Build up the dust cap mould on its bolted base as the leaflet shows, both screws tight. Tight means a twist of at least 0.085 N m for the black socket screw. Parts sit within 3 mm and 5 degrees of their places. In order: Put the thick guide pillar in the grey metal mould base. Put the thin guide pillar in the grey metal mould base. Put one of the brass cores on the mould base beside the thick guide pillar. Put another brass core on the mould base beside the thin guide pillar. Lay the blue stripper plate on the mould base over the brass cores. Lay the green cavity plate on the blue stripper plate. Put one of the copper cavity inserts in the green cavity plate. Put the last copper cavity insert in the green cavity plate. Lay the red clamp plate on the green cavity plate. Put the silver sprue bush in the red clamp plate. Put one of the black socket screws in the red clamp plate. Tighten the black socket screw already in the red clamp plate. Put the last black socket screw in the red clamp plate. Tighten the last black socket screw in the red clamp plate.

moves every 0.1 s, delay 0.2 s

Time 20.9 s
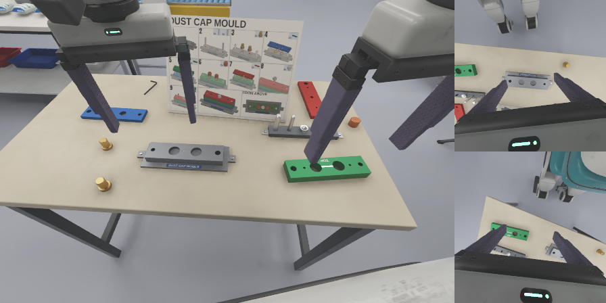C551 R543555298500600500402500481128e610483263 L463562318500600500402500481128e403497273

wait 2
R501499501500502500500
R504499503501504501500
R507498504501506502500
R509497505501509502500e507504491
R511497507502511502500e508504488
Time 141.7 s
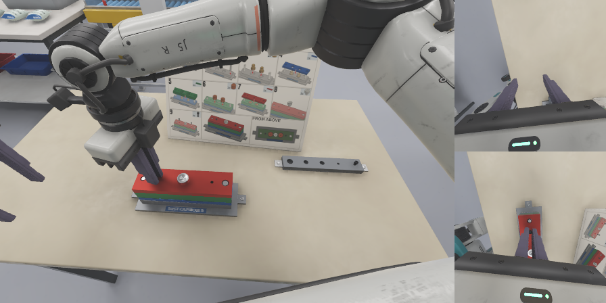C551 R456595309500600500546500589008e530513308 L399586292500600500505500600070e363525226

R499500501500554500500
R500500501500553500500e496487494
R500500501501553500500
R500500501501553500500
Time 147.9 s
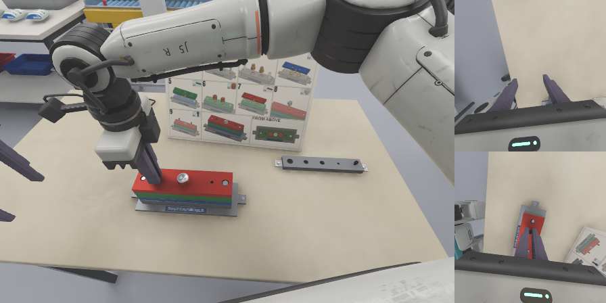C551 R456595309500600500516500599008e530515308 L399586292500600500505500600070e363525226

R499500500500553500500
R499500501501553500500
R499500501501553500500
R499500501500553500500
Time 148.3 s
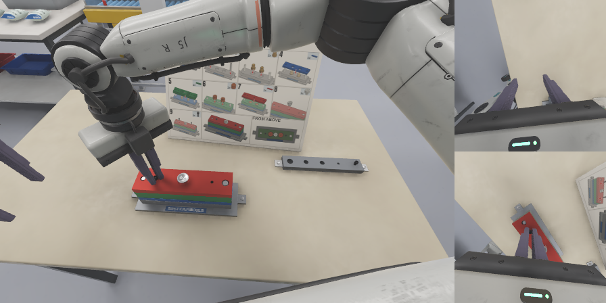C551 R456595309500600500584500555008e529512307 L399586292500600500505500600070e363525226

R499500501500553500500e496487494
R500500501500553500500
R500500501501554500500
R500500501501554499500
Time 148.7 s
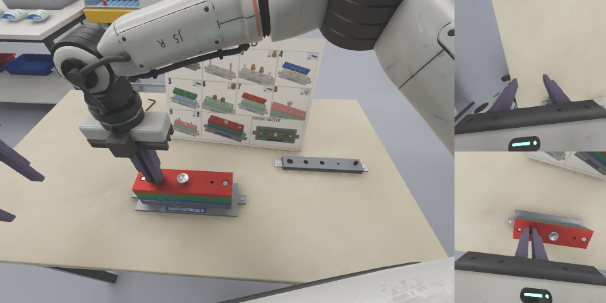C551 R456595309500600499597500476008e528507305 L399586292500600500505500600070e363525227

R500500501500553499500
R500500501500549500510
R500500501500530500500
R500500501500510500500
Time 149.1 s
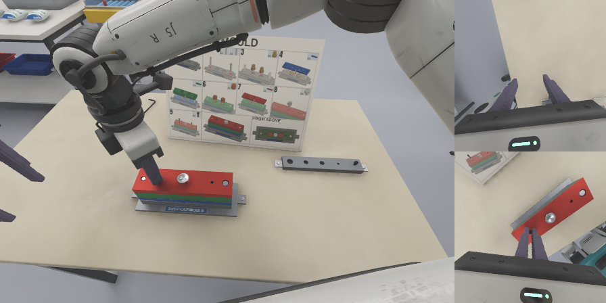C551 R456595309500600500550500413008e526503302 L399586292500600500505500600070e363525227

hold
R500500500
hold
R500500499500496500500
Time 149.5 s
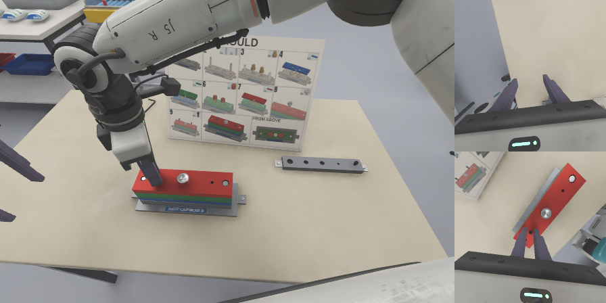C551 R456595309500600500542500409018e526502302 L399586292500600500505500600070e363525226

R500500499500477500500
R500500500500457500500
R500500501500449500500
R500500500500447500500
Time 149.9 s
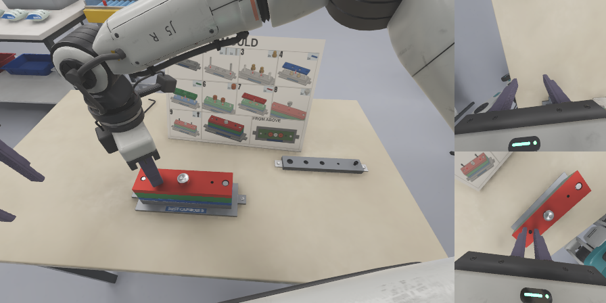C551 R456595309500600500570500429018e527504303 L399586292500600500505500600070e363525226

R500500500500447500500
R500500500500447500500
R500501500500447500500
R500500500500447501500
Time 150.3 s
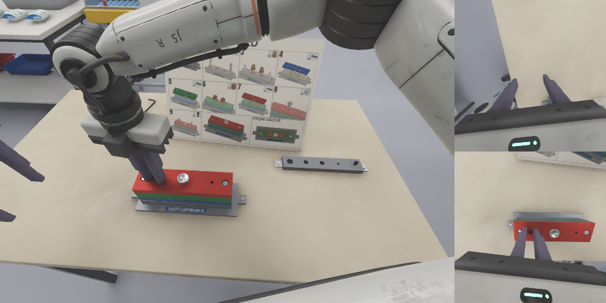C551 R456595309500600500600500503018e528510306 L399586292500600500505500600070e363525226

R500500500500447501500
R500500500500447500500
R500500500501447500500
R500500500500447500500
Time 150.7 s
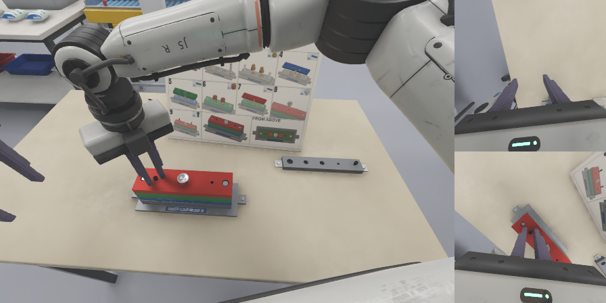C551 R456595309500600500566500575018e530514308 L399586292500600500505500600070e363525226

R501500500500447500500
R500501500500447500500e501504501
R500501500500447500500
R500500500500447500500
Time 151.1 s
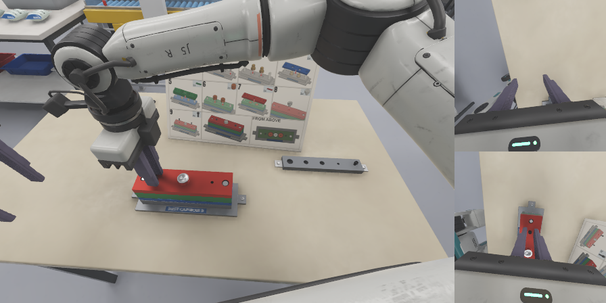C551 R456595309500600500490500599018e530517309 L399586292500600500505500600070e363525226

R500500500500447500500
R500500500500447500500
R500500500500447500500
R500500499500447500500
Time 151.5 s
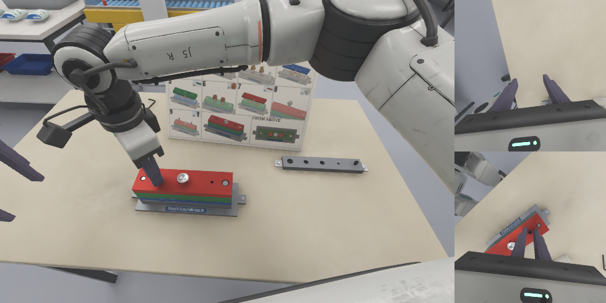C551 R456595309500600500420500560018e531520310 L399586292500600500505500600070e363525226

R500500500500447500500
R500500500500447500500
R500500500500447500500
R500500500500446500500
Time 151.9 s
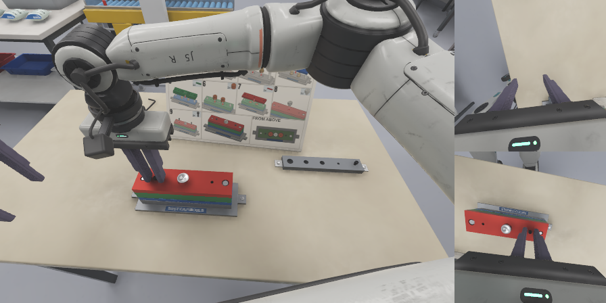C551 R456595309500600500402499482018e531523310 L399586292500600500505500600070e363525226

R500500500500446500500
R500500500501451500482
R500500500501469500500
R500500500500488500500
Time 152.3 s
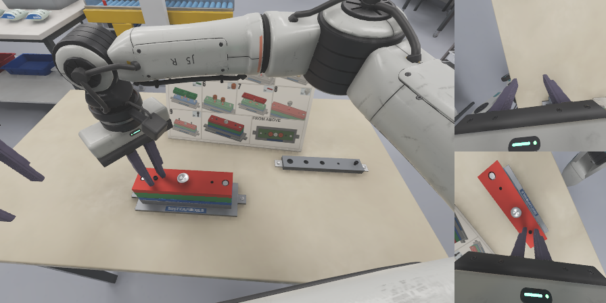C551 R456595309499600500444500417018e531525311 L399586292500600500505500600070e363525226

hold
hold
R500500500
hold
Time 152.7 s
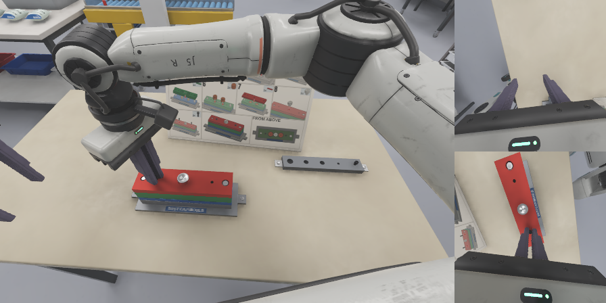C551 R456595309499600500453500412008e531525311 L399586292500600500505500600070e363525226

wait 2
R500500500500523499500e498493498
R500500500500546499500
R500500500500552500500
R500500500500553500500
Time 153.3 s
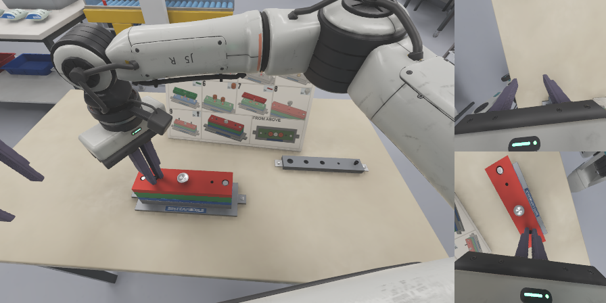C551 R456595309500600500426500433008e531523310 L399586292500600500505500600070e363525226

R500500500500554500500
R500500500500553500500
R500500500500553500500
R500500500500553500500
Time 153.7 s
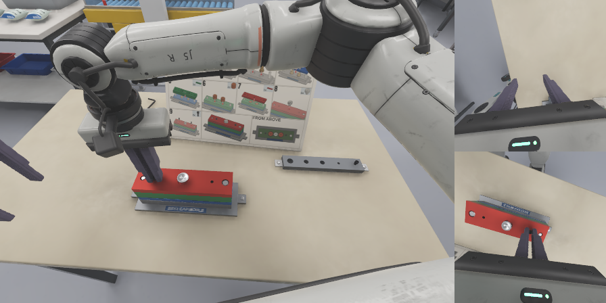C551 R456595309500600500400500499008e531522310 L399586292500600500505500600070e363525226

R499500500500553500500
R499500500500553500500
R499500500500553500500
R499500500500554500500
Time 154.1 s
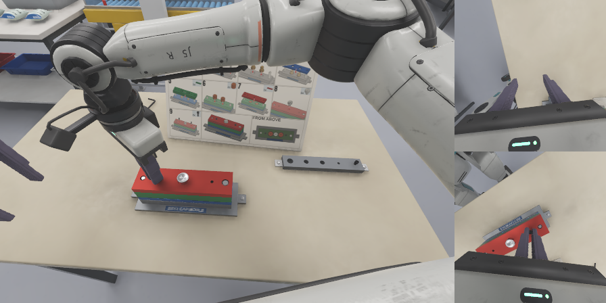C551 R456595309500600500438500579008e530519310 L399586292500600500505500600070e363525226

R499500500500554500500
R499500500500553500500
R499500500500553500500e499489497
R499500500500553500500
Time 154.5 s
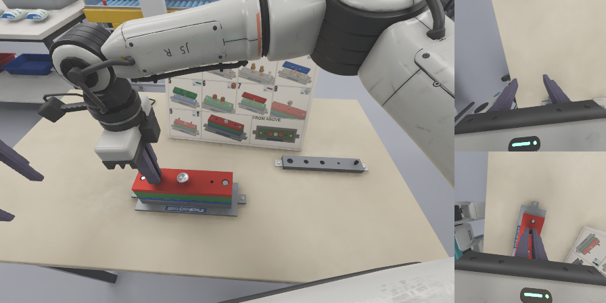C551 R456595309500600500506500600008e530517309 L399586292500600500505500600070e363525226

R499500500501553500500
R499500500501554500500
R499500500500554500500
R499500501500553500500
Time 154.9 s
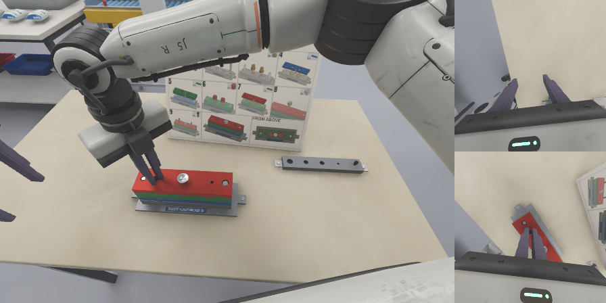C551 R456595309500600500578500563008e529513308 L399586292500600500505500600070e363525226

R499500501500553500500
R500500501501553500500
R500500501501553500500
R500500501500553500500
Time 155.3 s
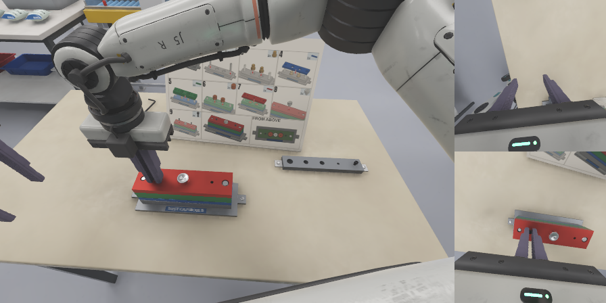C551 R456595309500600500597500476008e528508306 L399586292500600500505500600070e363525226

R500500500500553500500
R500500500500550500511e494486491
R500500500500531499500
hold
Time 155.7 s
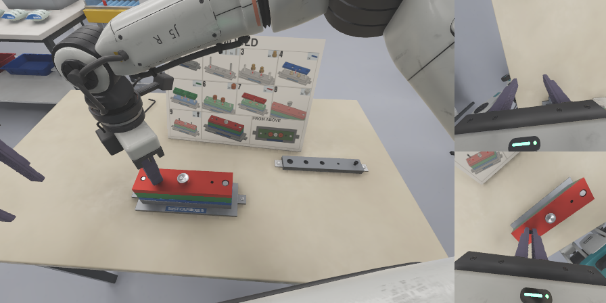C551 R456595309499600500550500413008e527503302 L399586292500600500505500600070e363525226

R500500501500501500500
R500500500500496500500
R500500500500477500500
R500500500500457500500
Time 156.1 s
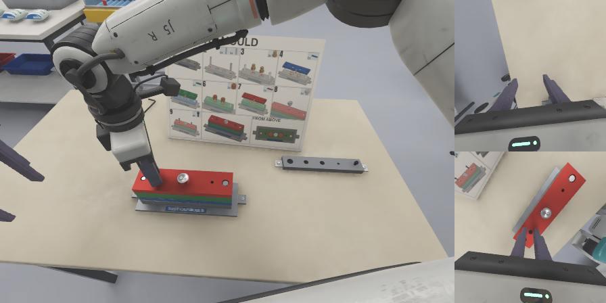C551 R456595309500600500544500410019e526503302 L399586292500600500505500600070e363525226

R500500500500448500500
R500500500500447500500
R500500500500447501500
R500500500500447501500
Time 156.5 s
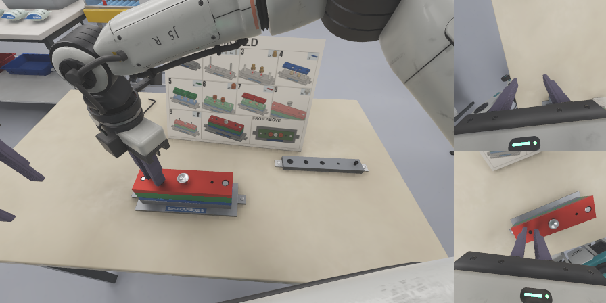C551 R456595309500600500593500463019e528507305 L399586292500600500505500600070e363525226

R500501500500447500500
R500501500500447500500
R500500500500447500500
R500500500500447500500
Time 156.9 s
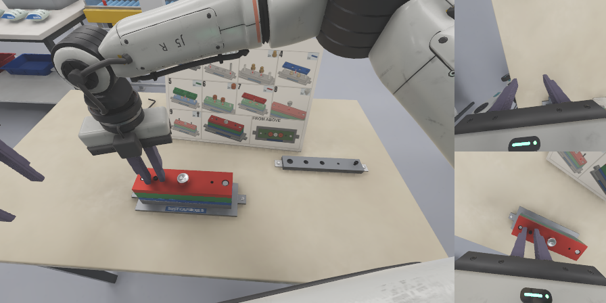C551 R456595309500600500590500543019e529512307 L399586292500600500505500600070e363525226

R500500500501447500500
R500500500500447501500
R500500500500447500500
R500500500500447500500
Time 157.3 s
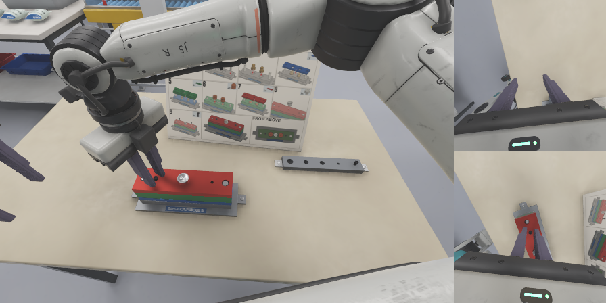C551 R456595309500600500540500592019e530515308 L399586292500600500505500600070e363525226

R500500500500447500500
R500500500500447500500e501504501
R500500500500447500500
R500500500500447500500
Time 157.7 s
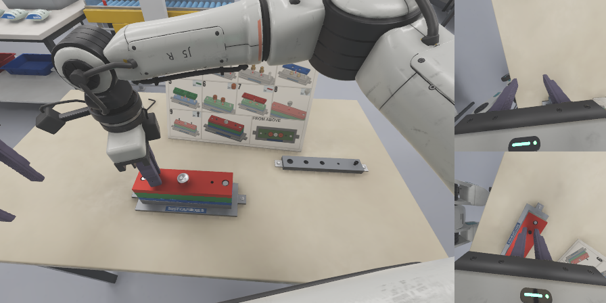C551 R456595309500600500460500592019e531519309 L399586292500600500505500600070e363525226

R500500500500447500500
R500500500500447500500
R500500500500447500500
R500500500500447500500
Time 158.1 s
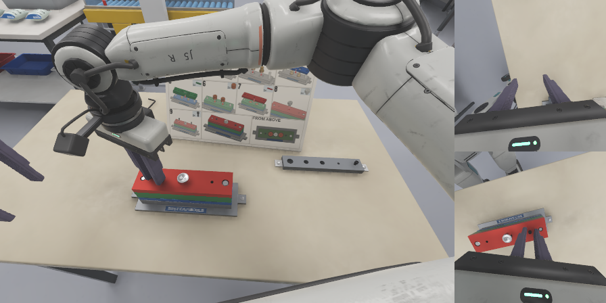C551 R456595309499600500403499523019e531522310 L399586292500600500505500600070e363525226

R500501500500447500500
R500500500500450500481
R500500500500468499500
R500500500501488499500
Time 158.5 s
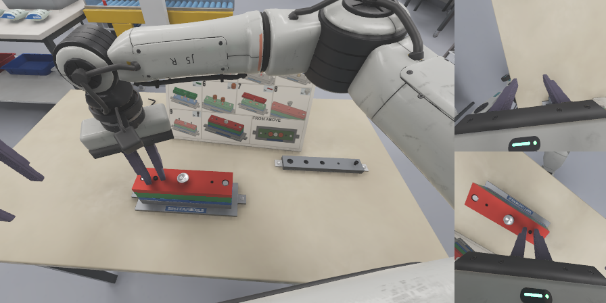C551 R456595309499600500411499454019e531524311 L399586292500600500505500600070e363525226

hold
R500500500
hold
hold
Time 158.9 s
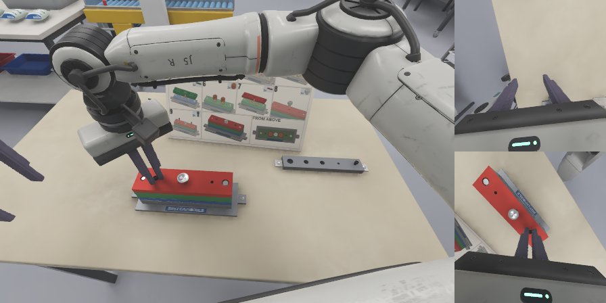C551 R456595309500600500422501438008e531524310 L399586292500600500505500600070e363525226

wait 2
R500500500500523501500
R500500500500546501500e501495500
R500500500499553500500
R500500500499553500500
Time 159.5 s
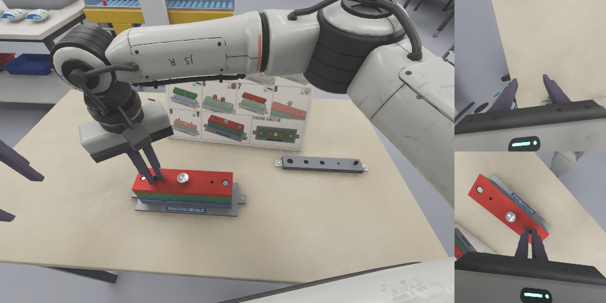C551 R456595309500600501409500459008e531524311 L399586292500600500505500600070e363525226

R500500500500553500500
R500500500500553500500e498491498
R499500500500553500500
R499500500500553500500
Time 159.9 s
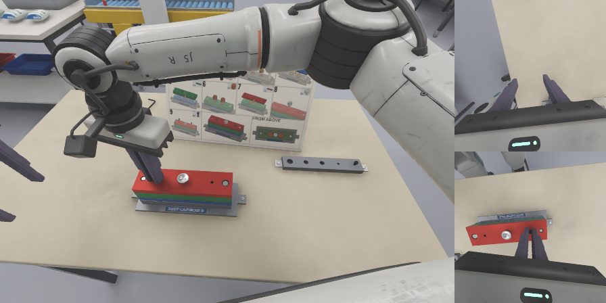C551 R456595309500600500412500548008e531521310 L399586292500600500505500600070e363525226

R499500500500553500500
R499500500500554500500
R499500500500554500500
R499500500501553500500
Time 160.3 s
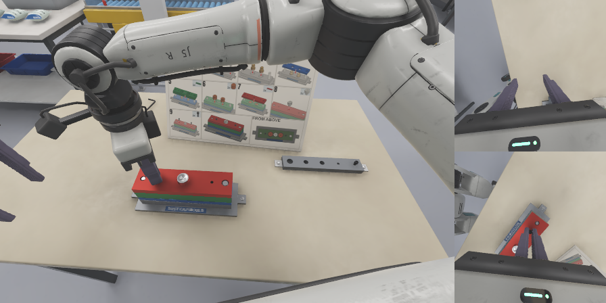C551 R456595309500600500476500597008e530518309 L399586292500600500505500600070e363525226

R499500500501553500500
R499500500500553500500
R499500501500553500500
R499500501501553500500
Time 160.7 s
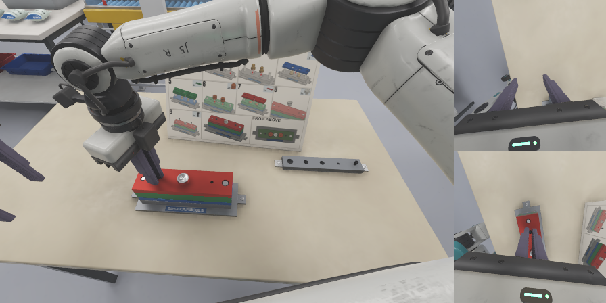C551 R456595309500600500555500584008e530515308 L399586292500600500505500600070e363525226

R499500501501553500500
R499500501501554500500e498488495
R499500501500554500500
R500500501500553500500
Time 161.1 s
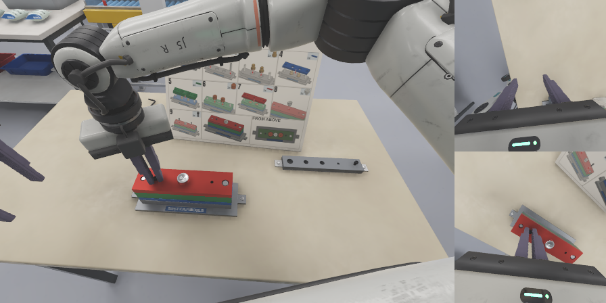C551 R456595309500600500599500516008e529511307 L399586292500600500505500600070e363525226

R500500501501553500500
R500500501501554500500
R500500500500554500500
R499500500500549500500
